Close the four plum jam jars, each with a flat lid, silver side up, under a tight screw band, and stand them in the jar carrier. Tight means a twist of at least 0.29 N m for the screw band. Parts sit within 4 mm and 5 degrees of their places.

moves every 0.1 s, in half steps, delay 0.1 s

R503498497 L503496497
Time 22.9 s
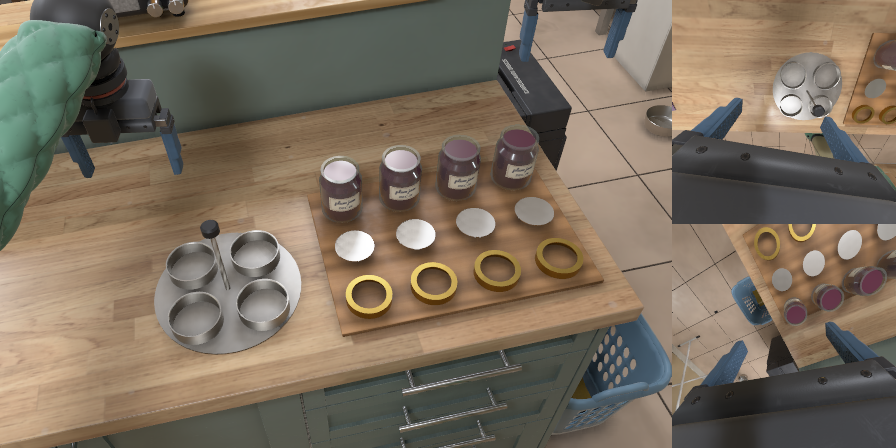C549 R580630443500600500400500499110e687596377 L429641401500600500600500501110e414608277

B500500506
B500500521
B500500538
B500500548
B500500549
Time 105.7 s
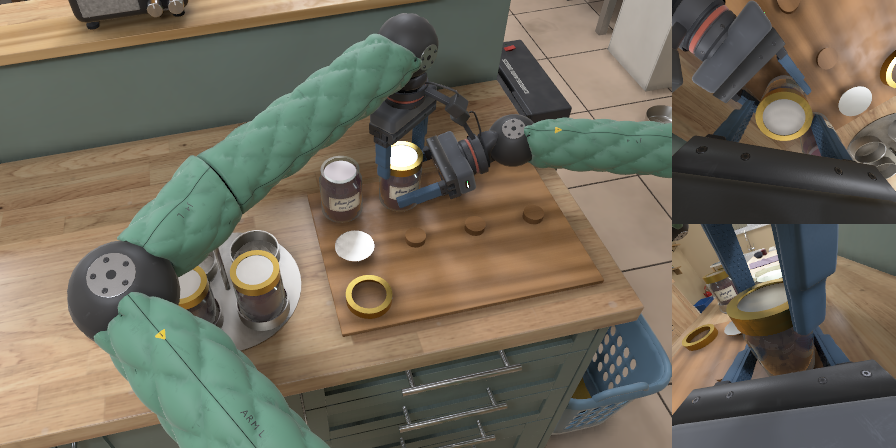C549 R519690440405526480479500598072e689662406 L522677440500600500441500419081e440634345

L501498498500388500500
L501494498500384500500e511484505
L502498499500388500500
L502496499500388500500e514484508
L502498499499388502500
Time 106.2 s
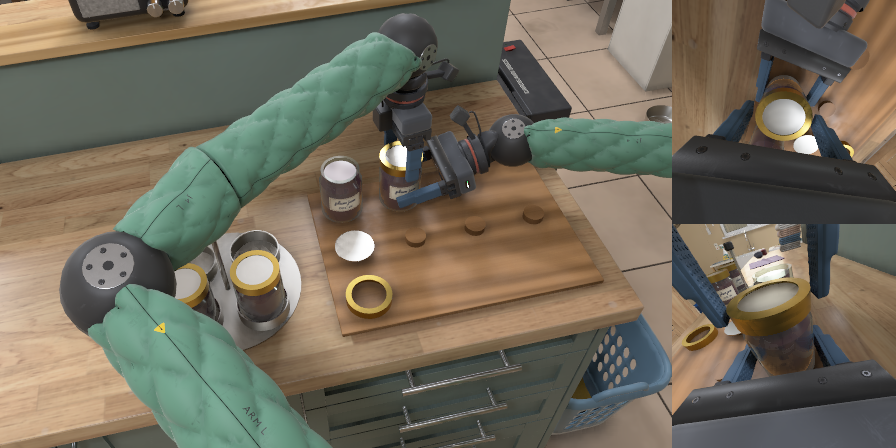C549 R519690440405526480479500598072e689662406 L522677440500600500542500409081e440629344

L502496499500386500500e512488508
L503496497500408500479
L501496496500454500500
L501498498500486500500
hold
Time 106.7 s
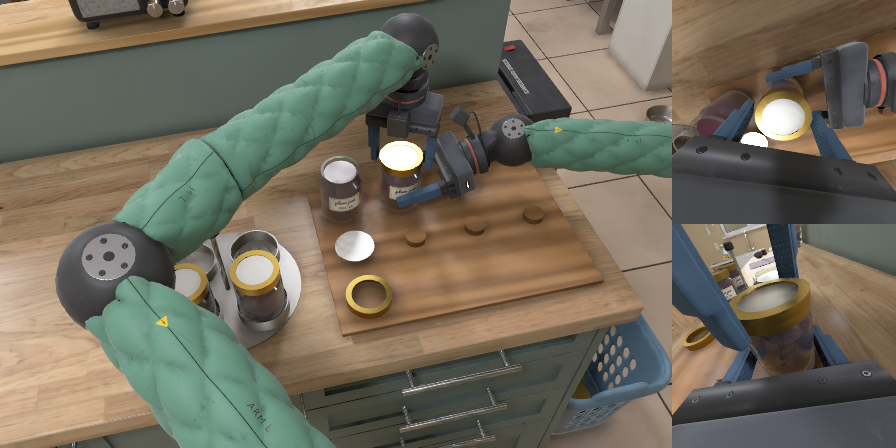C549 R519690440405526480479500598072e689662406 L522677440500600500596500471072e441625343

hold
hold
L502498499500522500500
L502498499500566500500e506518514
L502498499500600500500
L502498499500614500500e504528516
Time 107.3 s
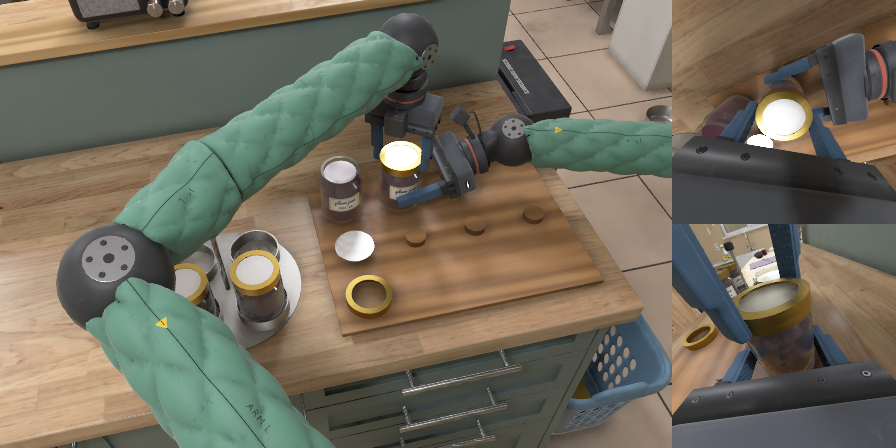C549 R519690440405526480479500598072e689662406 L522677440500600500588500452071e441626343

L502500499500616500500
L502498499500614500500e504528516
L502498499500614500500
L503498497500612500500e506526516
L503500497498616499500
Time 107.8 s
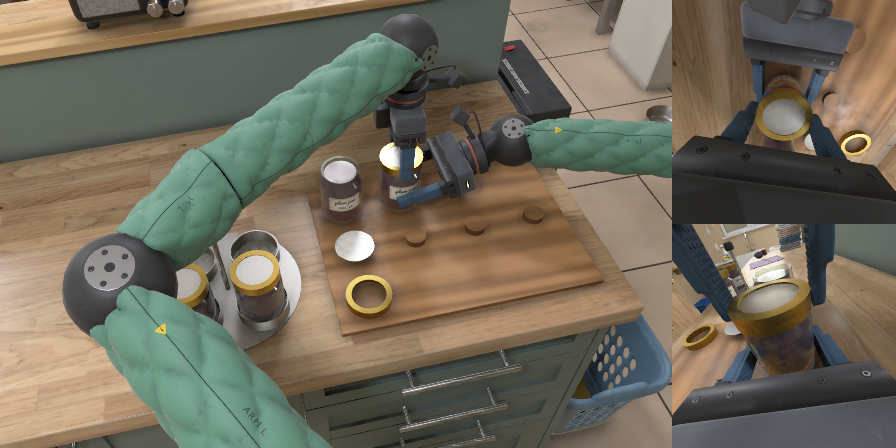C549 R519690440405526480479500598072e689662406 L522677440499600500502500400071e440632345

L503500497498614499500e508524517
L503498497498616499500
L503498497498612499500e508526517
L503500497498610499500e510522517
L503498497500610500500
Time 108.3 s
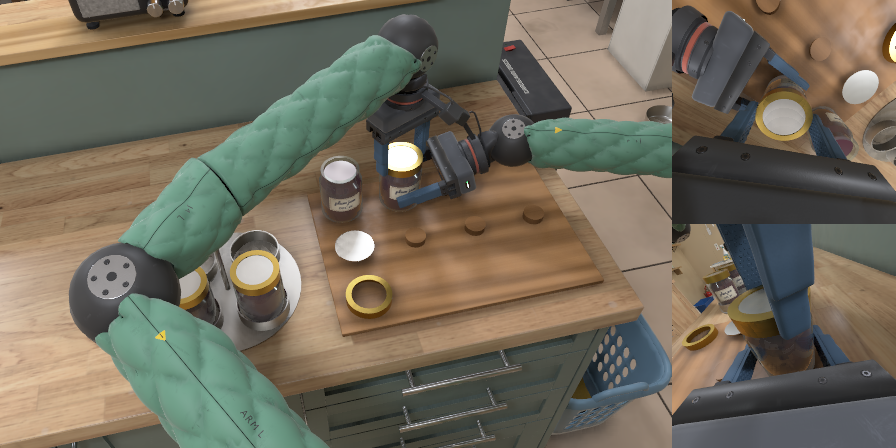C549 R519690440405526480479500598072e689662406 L522677440500600500414500449071e439637346

L502498499500610500500e508522515
L502498499500584500500
L503498497500546500500
hold
L501498498500504500500
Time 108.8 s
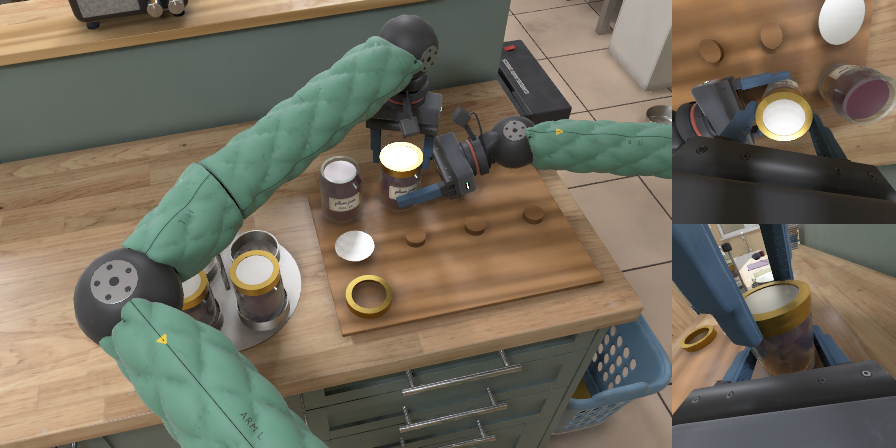C549 R519690440405525481481500598072e689662406 L522677440500600500403500524071e439640347

hold
hold
R501496498500498500518
hold
hold
hold
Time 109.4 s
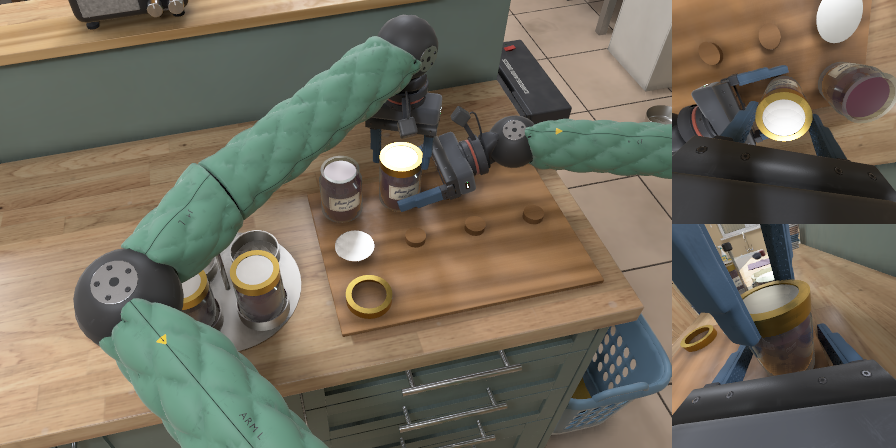C549 R519691440405526481480500598090e689662406 L522677440500600500403500525071e439640347

R503496497 L502488499500498500500
L502470499500494500500
L503436497500488500500
L503404497500482500500e522460510
L498386493502474501500e520450503
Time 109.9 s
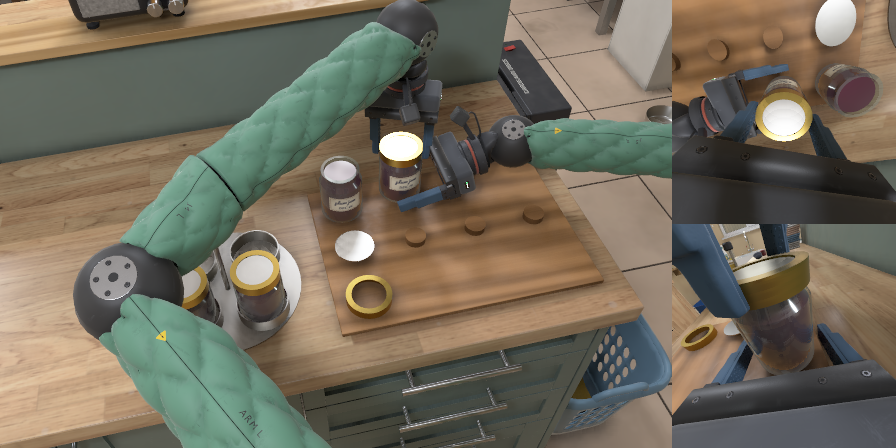C549 R519691440405526480480500598090e689662406 L522666440500600499401500517071e441635347

L484384489502466501500e515452498
L452406478500458500500e495466480
L416440466500448500500e468484458
L391468453500442500500e446504439
L379482448500440500500e440512432
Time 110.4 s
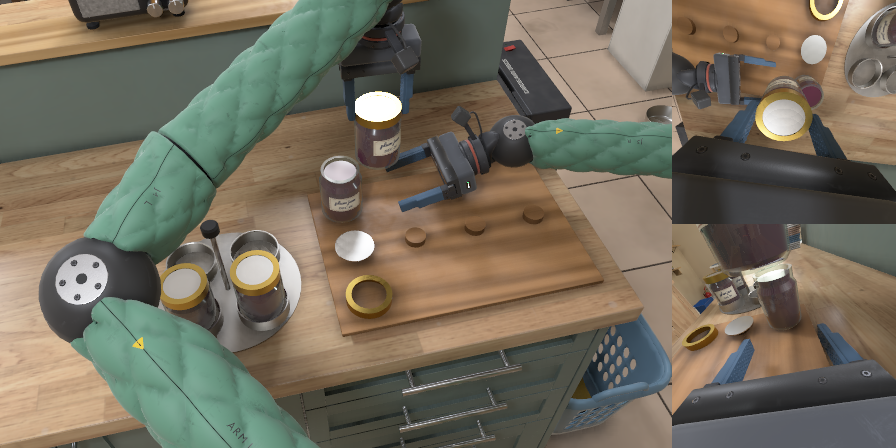C549 R519690440405526480480500598090e689662406 L509647435500600500402500480071e437626339

L381492449499442502500e444514431
L381494449499442502500e448516432
L385492450500444500500e452518433
L381494449500442500500e455520431
L383496449499442502500e460520433
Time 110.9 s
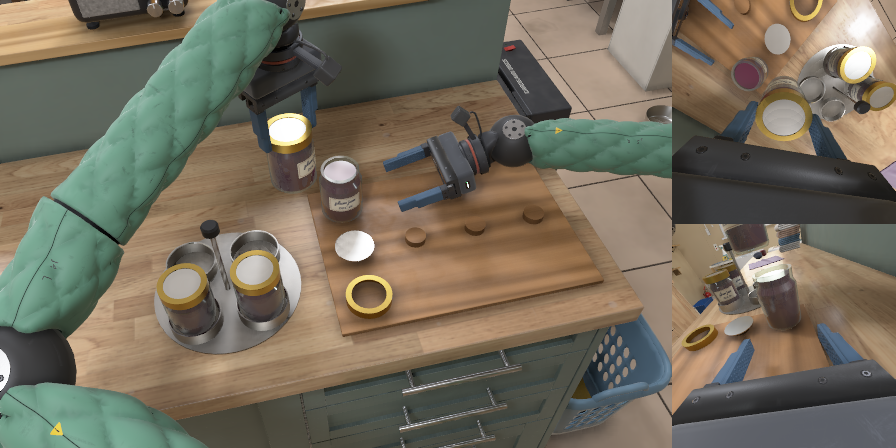C549 R519690440405526481480500598090e689662406 L476646422500600500427500432071e421629317

L379498448499440502500e464520434
L387508452500440500500e467526439
L394522454500438500500e470534444
L409542460500438500500e474538451
L426566467499438502500e477538454
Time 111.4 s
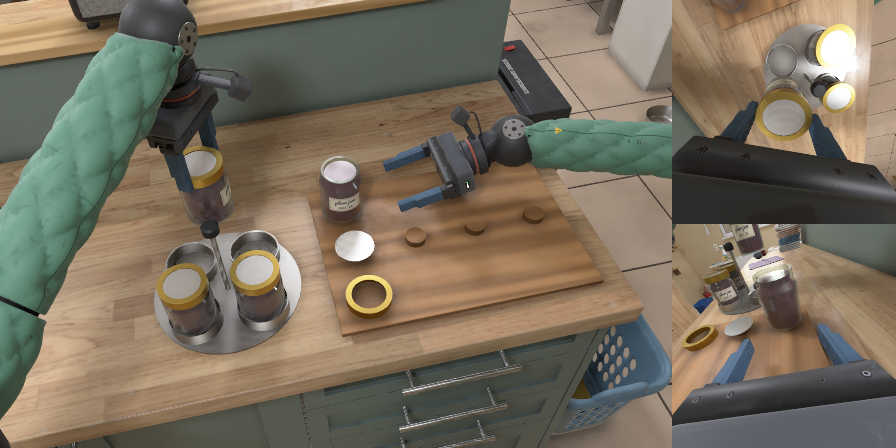C549 R519691439405526481480500598090e689663406 L443653408500600500481500402071e408637293

L451572476499446502500e484534469
L475568487500460500500e490530485
L493550494500474500500e496520499
L501526496500486500500
L503508497500494500500
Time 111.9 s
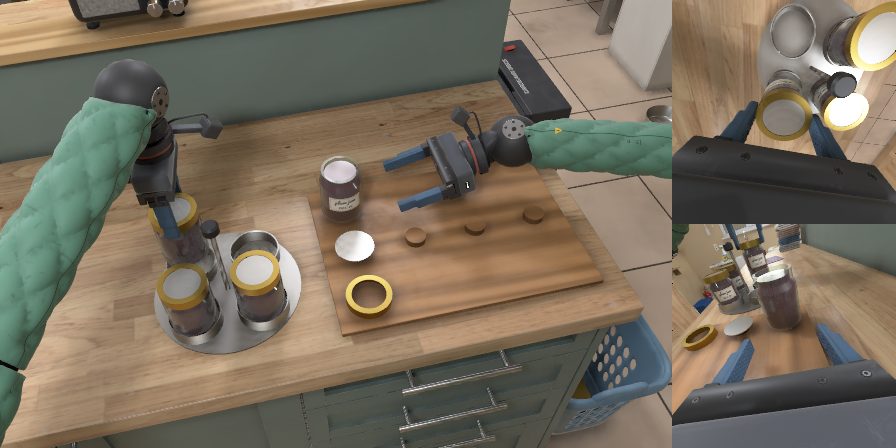C549 R519691440405526480480500598090e690663406 L435669405500600500515500401071e405643286

L503498497
hold
hold
L502504499
L502516499
L502524499
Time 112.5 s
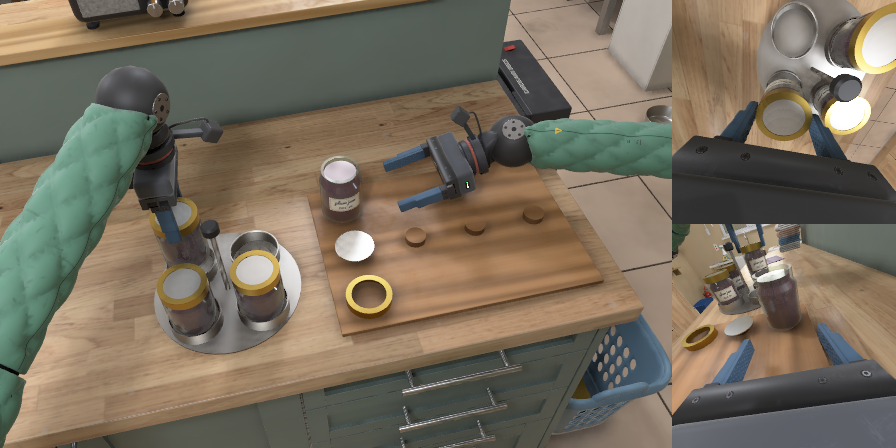C549 R519690440405526480480500598090e689663406 L435671405500600500515500401071e404644285

L502524499
L502520499
L503514497
L503506497
L502502499500500500514
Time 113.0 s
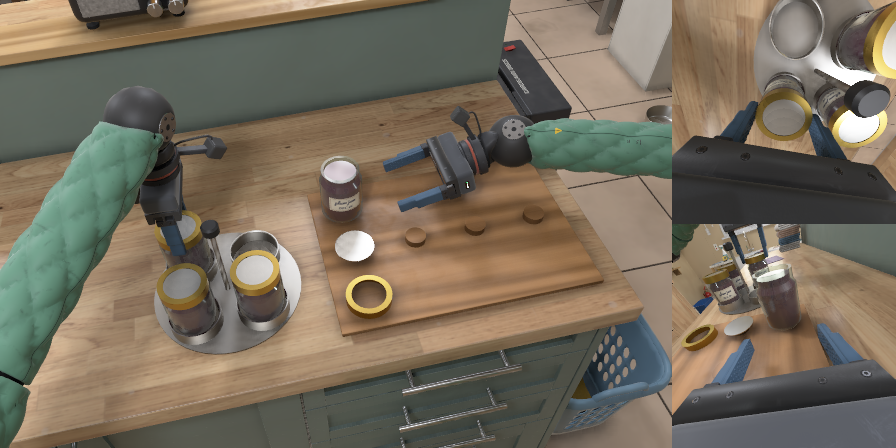C549 R519691440405526480480500598090e689663406 L435678405500600500515500401071e404647285

hold
hold
L502498499
hold
hold
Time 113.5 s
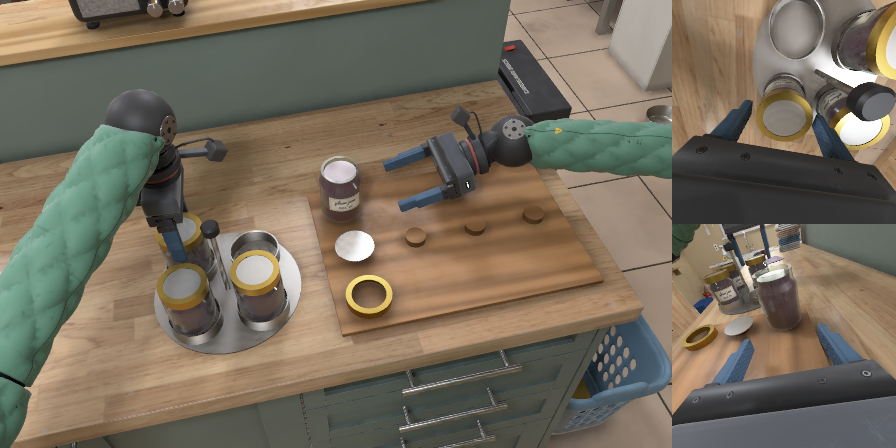C549 R519691440405526480480500598090e689663406 L435679405500600500515500401085e404647285

hold
hold
hold
L503496497
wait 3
L502474499
L504450499500498500496e507480519
L510418503500494500500e511468526
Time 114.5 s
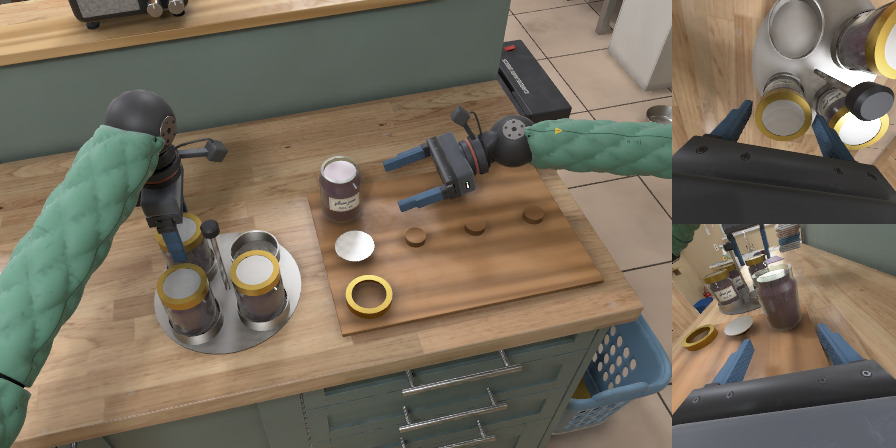C549 R519691440405526480480500598090e689663406 L435678405500600500515500401085e404647285

L518400509499486502500e517462538
L548412530499460502500e526460563
L580442549500434500500e533460577
R502498501 L603472541500420500500e533466576
L613488521500414500500e527474559
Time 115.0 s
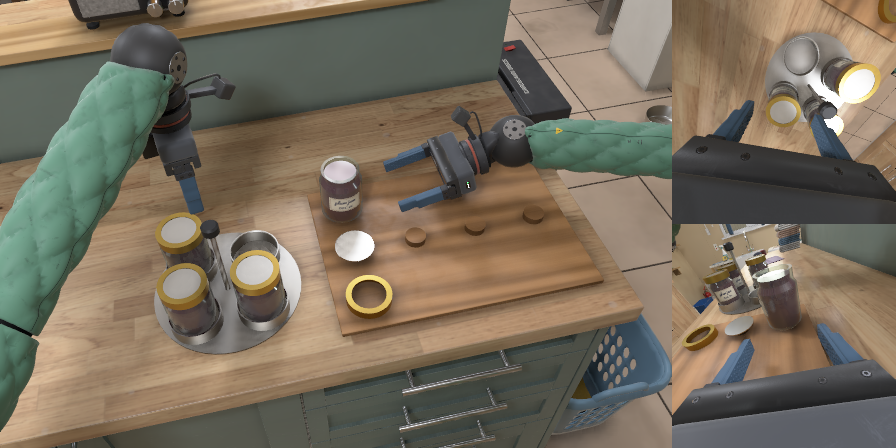C549 R519690440405526481480500598090e689663406 L445658411500600500543500410081e409637295

L615496503502414501500e524478548
L618500493502414501500e525478546
L615508490500416500500e528470543
L617520491501414498500e530468543
L613534490500414500500e528476543
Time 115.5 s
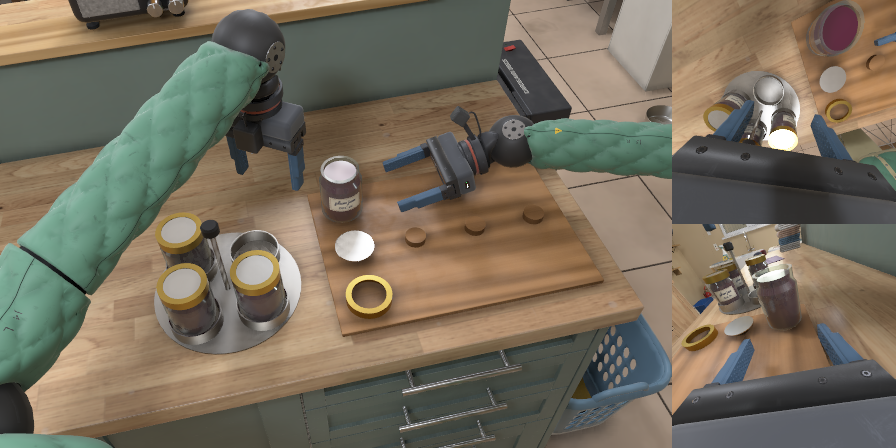C549 R519690439405526480480500598090e689663406 L475658413499600500595501467081e415628305

L603554489500418500500e525492546
L586572490501426498500e519504543
L562588492501440498500e513518537
L539594494501456498500e506528531
L522588496501470498500e503532526
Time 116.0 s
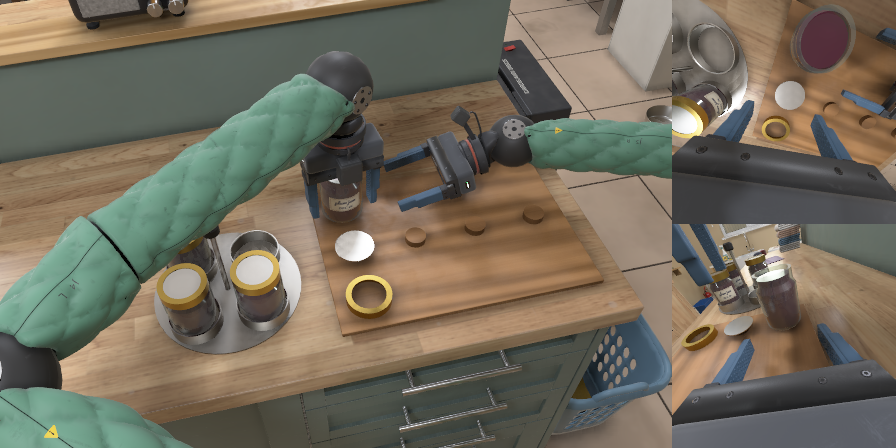C549 R519691440405526480480500598090e689663406 L500677411499600500592501540081e420627314

L509566496500482500500e501528519
L503544497500492500500e502522515
L502520499500496500500
hold
hold
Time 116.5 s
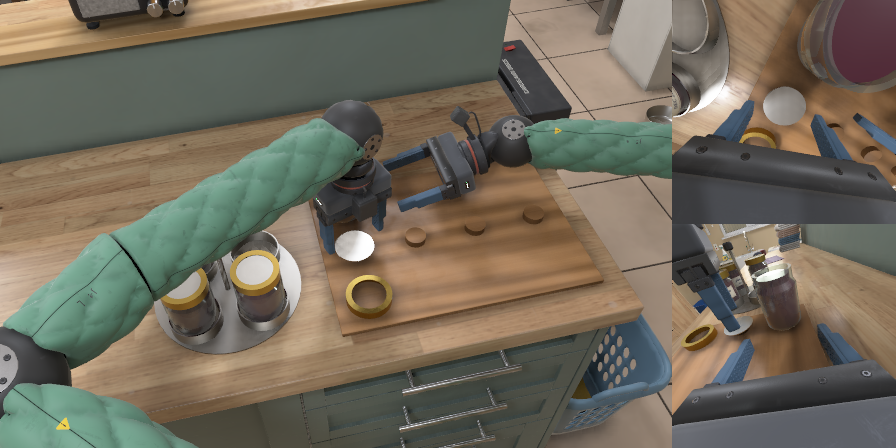C549 R519691440405526480480500598090e689663406 L502691411500600499586501551081e419630316

hold
L502510499500500500496
L502522499
L502524499
L502516499
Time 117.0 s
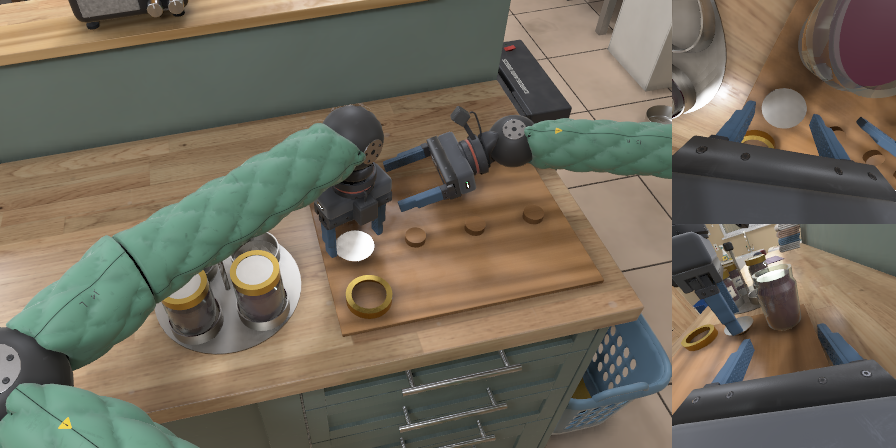C549 R519691440405526480480500598090e689663406 L502694411500600499586501551077e419632316

L502508499
L502502499
hold
L502498499502500501484
hold
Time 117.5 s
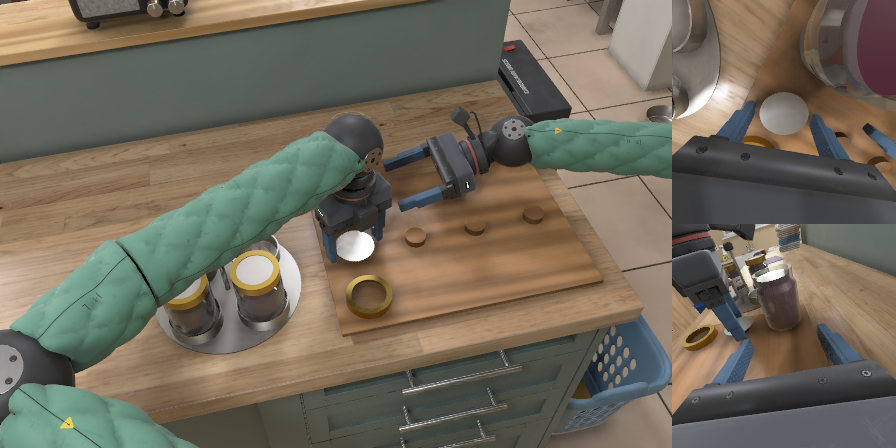C549 R519691440405526480480500598090e689663406 L502697411500600499586501551077e419633316

hold
hold
hold
hold
hold
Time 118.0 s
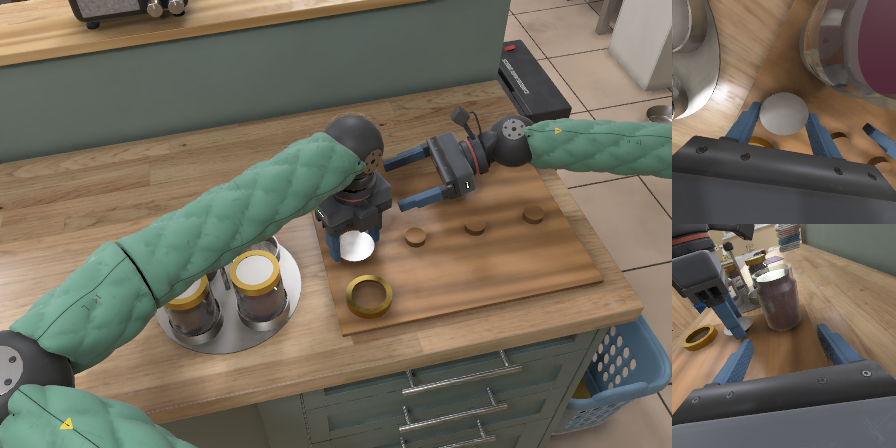C549 R519691440405526480480500598090e689663406 L502697411500600500586500551063e419633316

L502496499500500500495
hold
hold
L501478496
L503454497500498500500
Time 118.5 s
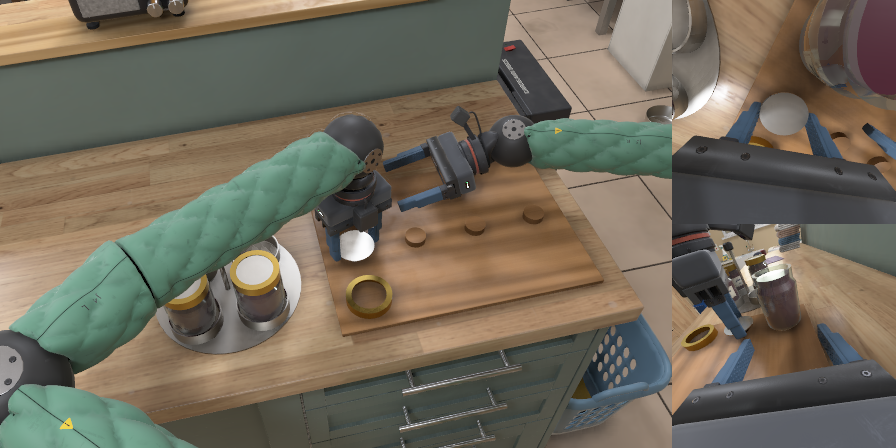C549 R519691440405526480480500598090e689663406 L502695411500600500586500551063e419633316

L502422499500494500500e511470505
L502400501500490500500e517460507
L501386513500486500500e522458512
L496396530500482500500e528464526
L487428569499478502500e539472548
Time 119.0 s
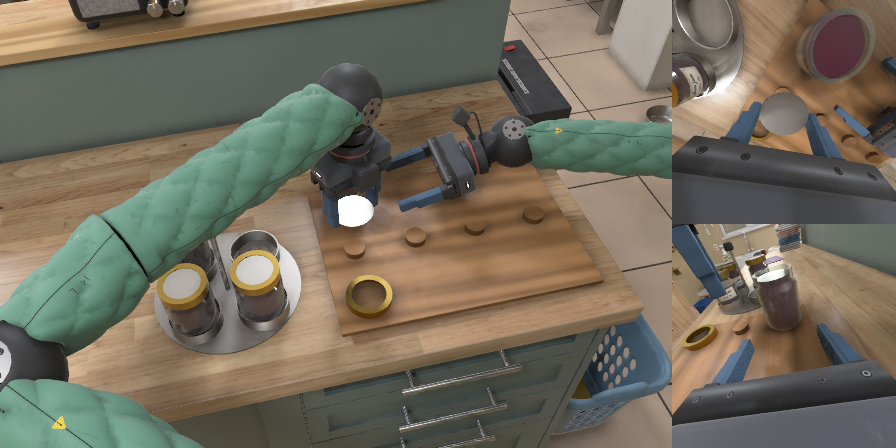C549 R519690439405526481480500598090e689663406 L502673413500600500581500559063e421625315

L482470597499474502500e546486567
L483500593500474500500e542500566
L487514571502480501500e531508552
L491520539502488501500
L496516513502494501500
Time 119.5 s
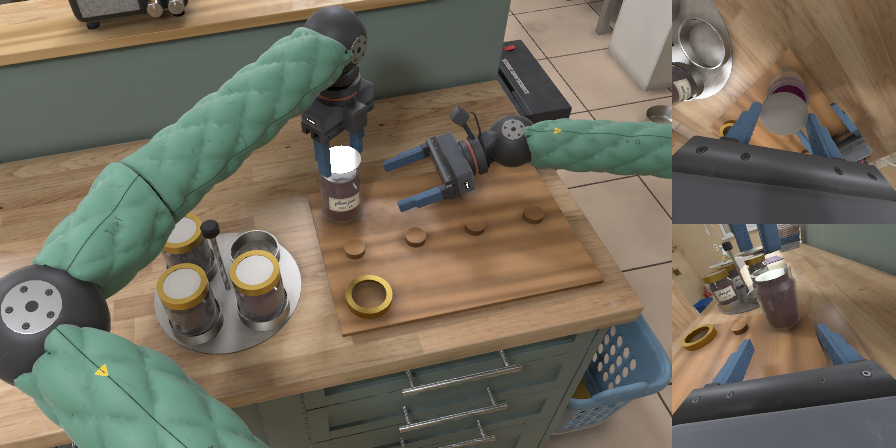C549 R519691440405526480480500598090e689663406 L497669434500600499567501574063e429620326

hold
L502500499
hold
hold
hold
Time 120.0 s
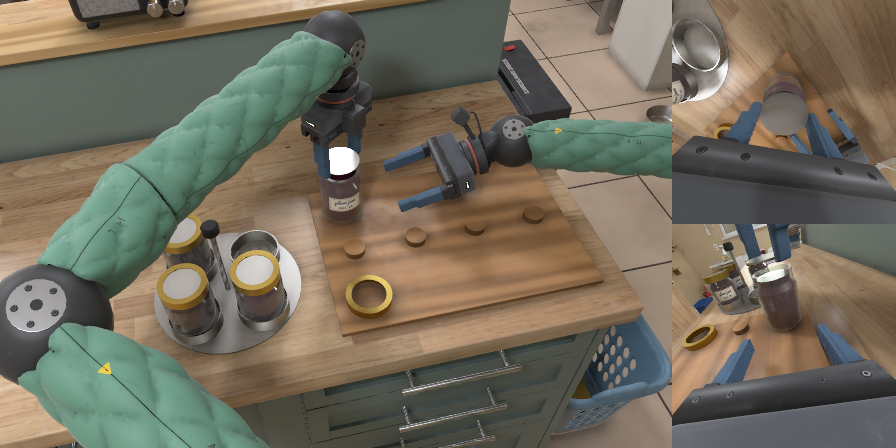C549 R519691440405526481480500598090e689662406 L497671435500600500566500575063e430621327

hold
L502506499
L502516499
L502516499
L502506499500500500510
L502500499
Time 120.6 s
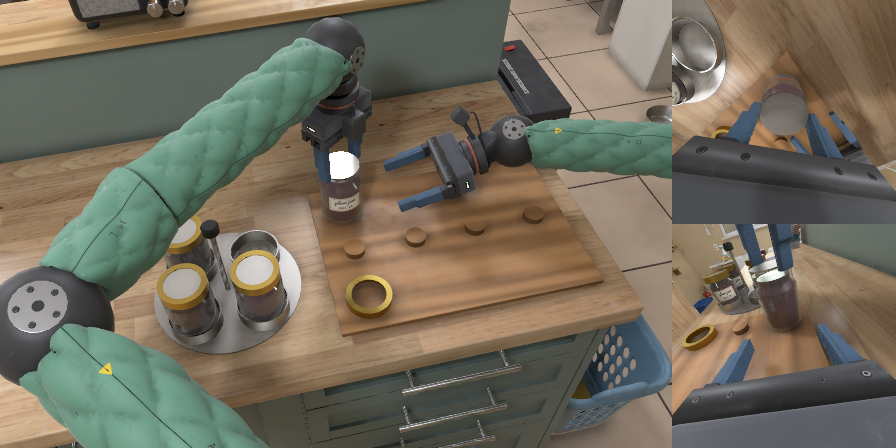C549 R519691440405526480480500598090e689662406 L497675435500600500566500575063e429623327

hold
hold
hold
hold
R485496494 L504476495500500500508
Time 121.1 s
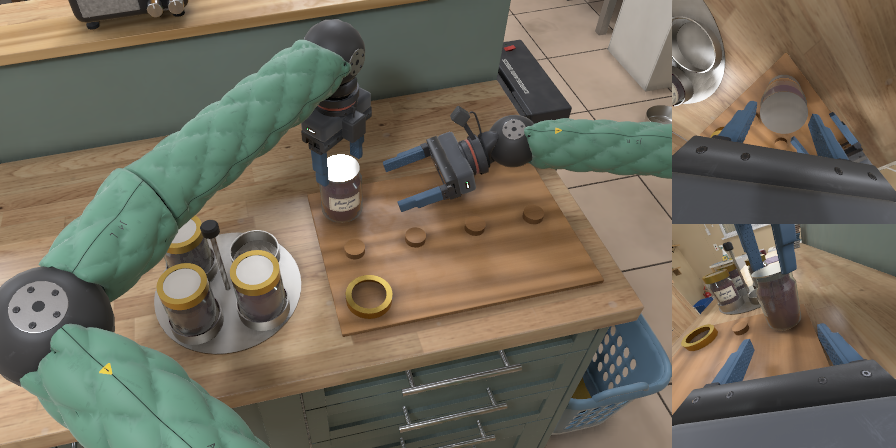C549 R519691440405526480480500598090e689662406 L497675435500600500566500575073e429623328

R467496491 L504458485500496500511
R452496487e444504514 L512460447500484500500e493486481
R442496484e436502513 L522476404499472502500e477486456
R438496483 L528486375499464502500e468490441
R440498483 L533494366500462500500e465500438
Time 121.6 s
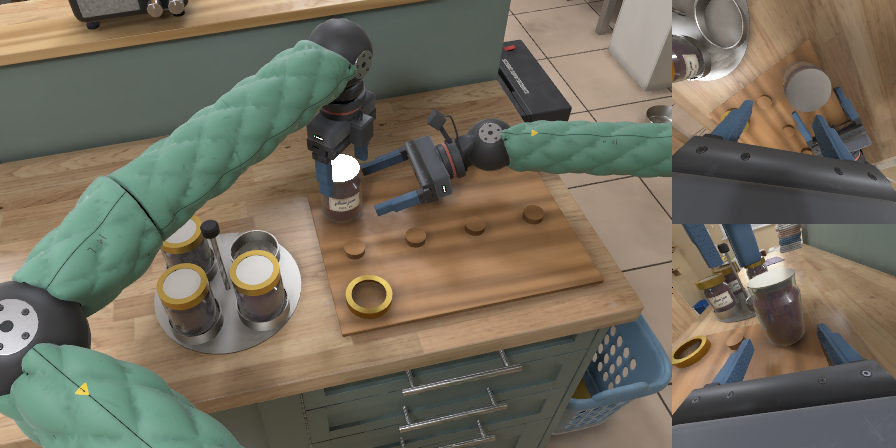C549 R505690437405526480480500598090e677661409 L500668417499600500552500586084e424619317

R446498485 L532506370500460500500e467506441
R451496489 L530524376500460500500e469512446
R467496493 L525554403498466499500e475522464
R481496495500500500487 L520582429498472499500e478534482
R494498498 L511586460498480499500e486536498
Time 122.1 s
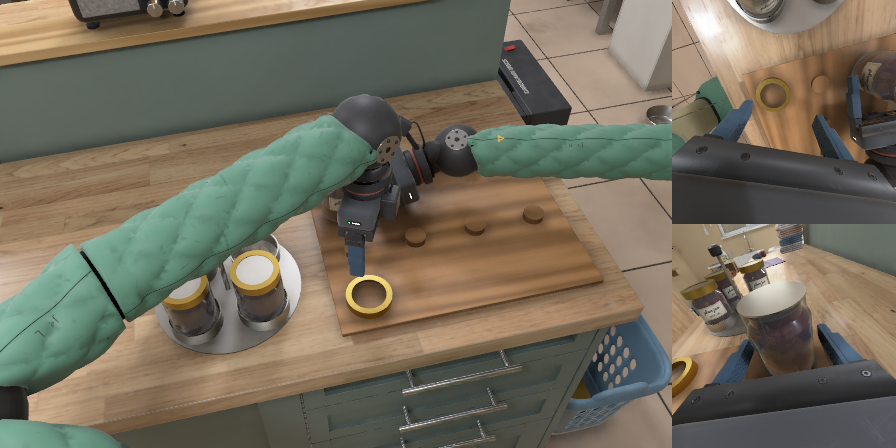C549 R494690434405526480480500598090e668660410 L506677391499600500524500597084e417621304

R501498498500500500473 L507572481498486499500e492530508
L504548493e497522512
R502496499 L503526497
L501510496500498500500
hold
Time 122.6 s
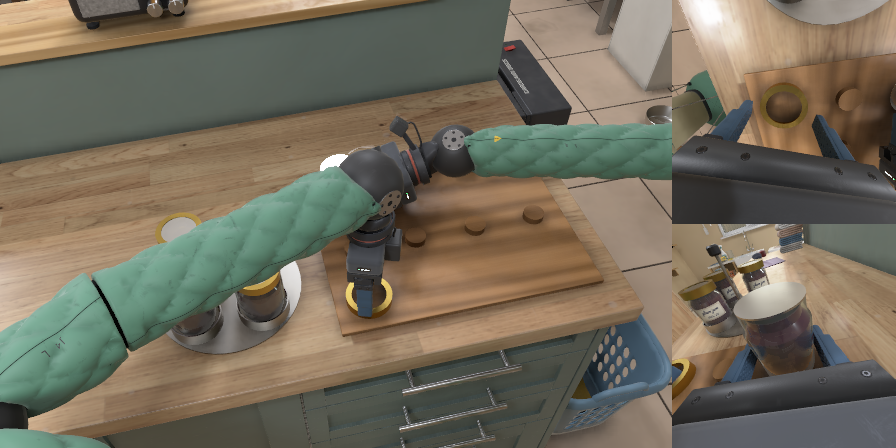C549 R494691434405526480479500598072e667660410 L507692387499600500515500599084e414626303

L502496499
hold
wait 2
L502512499
L502526499
L502528499
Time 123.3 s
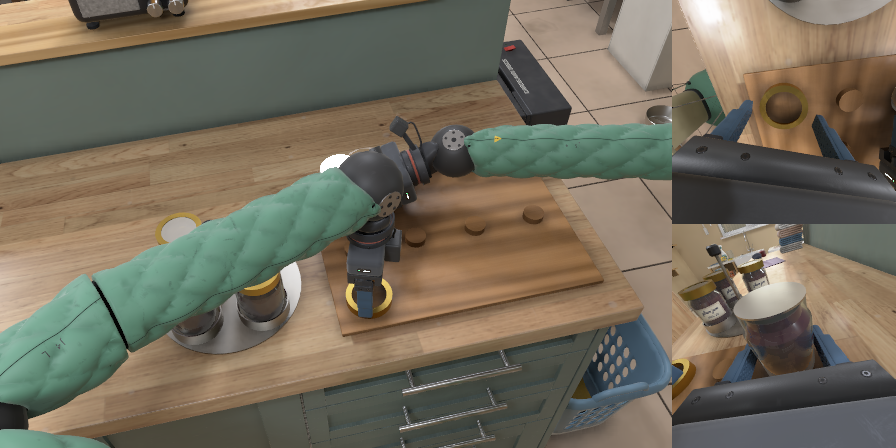C549 R494691434405526480480500598072e667660410 L507694387499600500514501599084e414628303

L502520499
L502512499
hold
L502498499
L502496499500500500481
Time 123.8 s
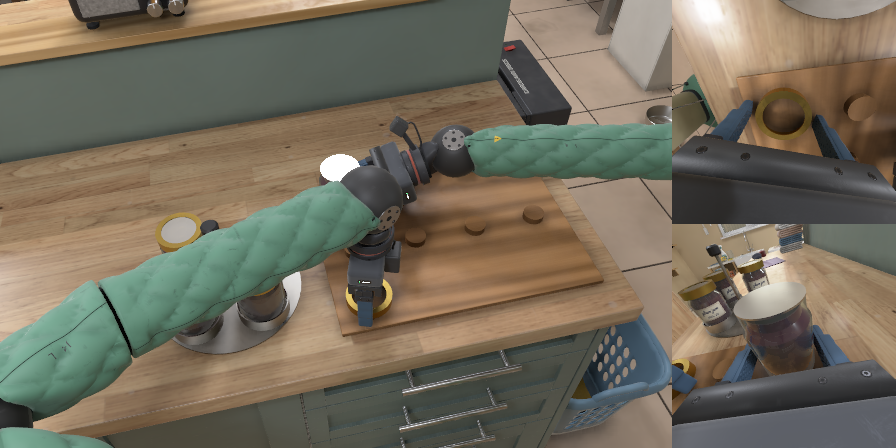C549 R494691434405526480480500598072e667660410 L507698387500600500514500599084e414630304

hold
hold
hold
hold
L502498499500500500492
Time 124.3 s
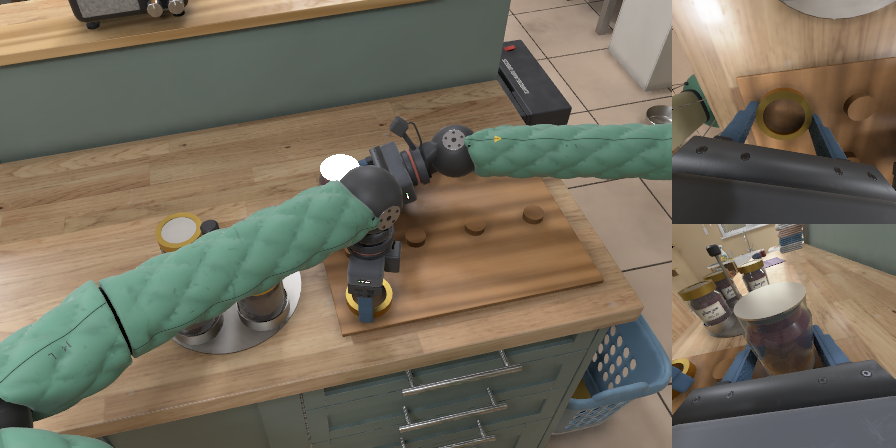C549 R494691434405526480480500598072e667660410 L507698387500600499514501599071e414630304

hold
hold
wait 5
L502478499500498500500
L502452499500494500500e506482502
L500420506502486501500e510468501
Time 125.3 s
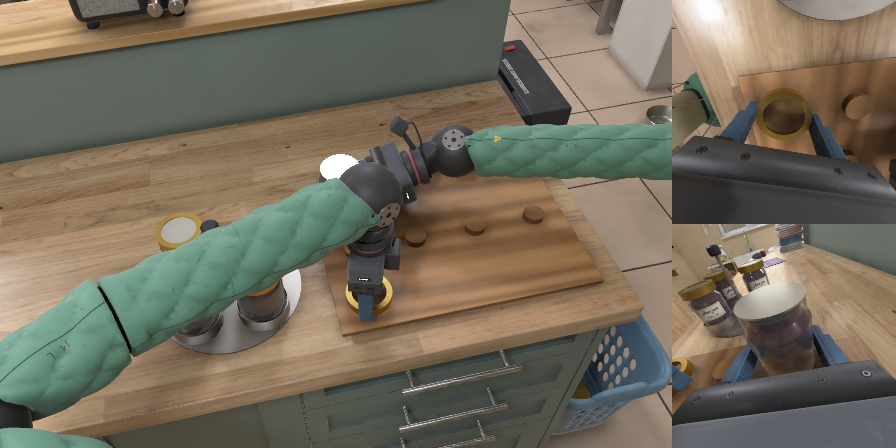C549 R493691434405526480480500598072e667660410 L507696387500600499513501599071e414629304

L499398518500480500500e515462506
L494394544500474500500e523460521
L487404571500468500500e533460538
L481432599499464502500e538468556
L478460618499464502500e543478570
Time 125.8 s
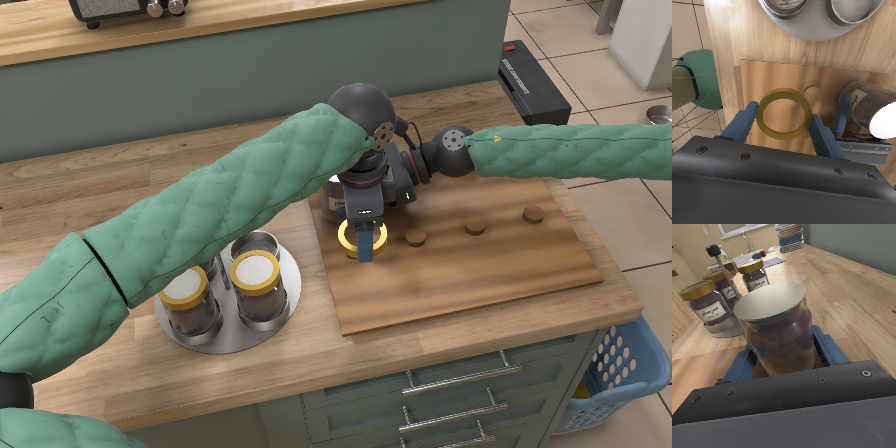C549 R494691434405526480480500598072e667660410 L504671399500600499490501599071e418618305

L476486624501466502500e547490579
L475496622502466501500e549494580
L477502606502470501500e544500572
L484506581504476501500e537506560
L491508549504484501500
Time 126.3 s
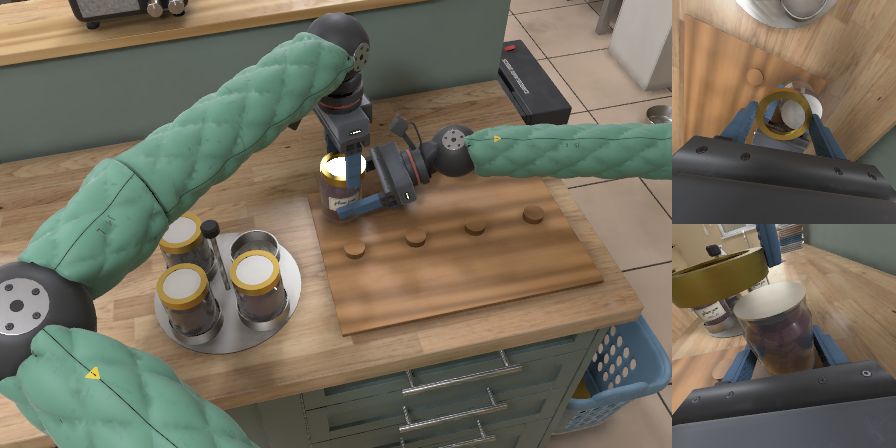C549 R493691434405526480480500598072e666660410 L498669430500600499460501592071e430614322

L496508522501490502500
L500504506
L502500501
hold
hold
L502506499
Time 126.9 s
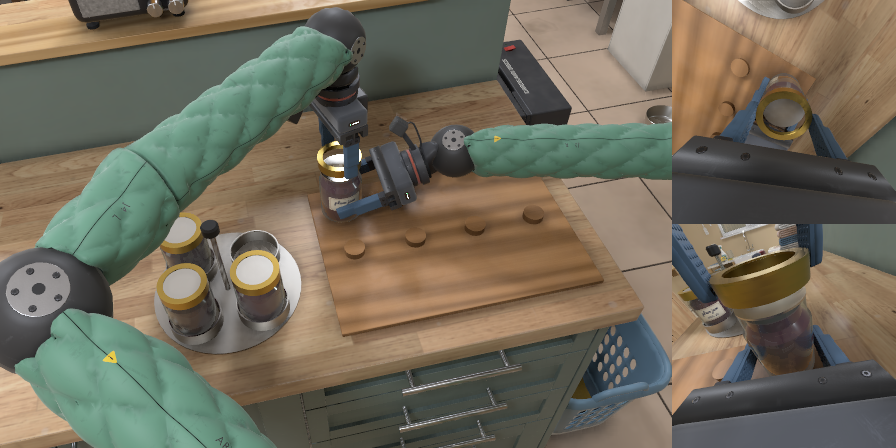C549 R493691434405526480480500598072e667660410 L497671435499600499455500589071e432614326

L502516499
L502518499
L503516497
L503510497
L502506499501506498500
